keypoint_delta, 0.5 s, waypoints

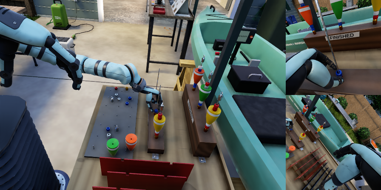R -141 170 230, 0 100 0, 99 0 14, 81, tips 13 -10 103, 18 89 104, 3 90 105. L 98 557 594, 23 86 -44, -88 0 -47, 12, tips 13 -22 104, 13 -56 105, 6 -37 56. Base. Camera 616, 5 63 77, 100 -7 0

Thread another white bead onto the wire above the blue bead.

R500500501499499500499499500 L382502609441501498471500476t500508500i500492500m500500505 B500500500
